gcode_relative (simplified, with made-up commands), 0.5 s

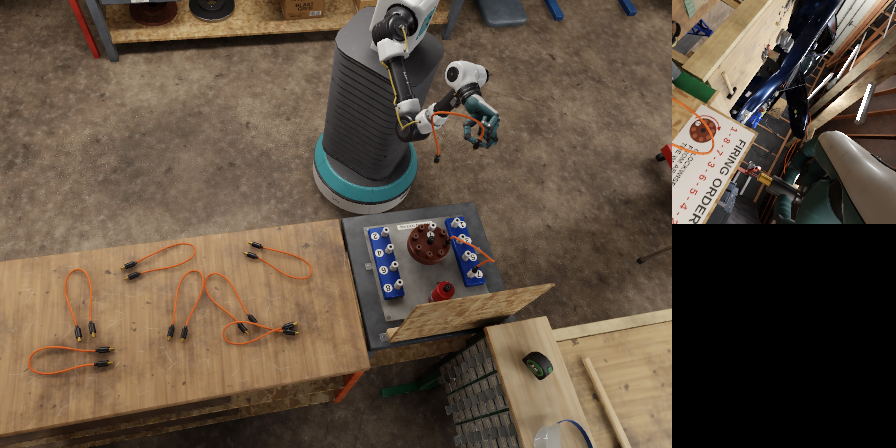R 496 -517 1285, 26 -95 -18, 97 26 1, 2, tips 18 35 106, 18 60 108, 6 45 62, -10 43 56, -22 42 51. Base. Camera 536 -1480 2387, -18 42 -89, 83 56 10

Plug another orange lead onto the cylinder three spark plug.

G91 G1 X12.4 Y2.1 Z-73.8 A0.0 B-1.5 C0.0 S0.0
